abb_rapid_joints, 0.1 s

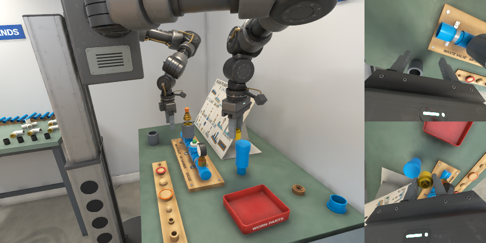R joints 91 38 -116 124 -68 -14 51, 402 -259 186, 1 0 -100, -85 -53 -1, 35. L joints 77 3 -126 129 -69 -33 33, 262 112 101, 0 0 -100, 0 -100 0, 74. Torso joints 883. Base. Camera 60 -794 491, 26 89 -38, 95 -31 -6
T_ROB_R: MoveAbsJ [91.2,38.4,-116.2,124.5,-67.8,-13.5,50.9], vmax, fine, tool0;
T_ROB_R: g_MoveTo 35.3;
T_ROB_L: MoveAbsJ [76.6,3.3,-125.9,128.9,-68.6,-32.8,33.3], vmax, fine, tool0;
T_ROB_L: g_MoveTo 74.2;
Set_torso [883.2];
Set_base [0.0,0.0,0.0];

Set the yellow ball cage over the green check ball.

T_ROB_R: MoveAbsJ [90.2,32.1,-116.5,132.9,-69.8,-17.3,65.3], vmax, fine, tool0;
T_ROB_R: g_MoveTo 31.6;
T_ROB_L: MoveAbsJ [76.5,3.5,-126.0,128.8,-68.5,-33.0,33.0], vmax, fine, tool0;
Set_torso [884.9];
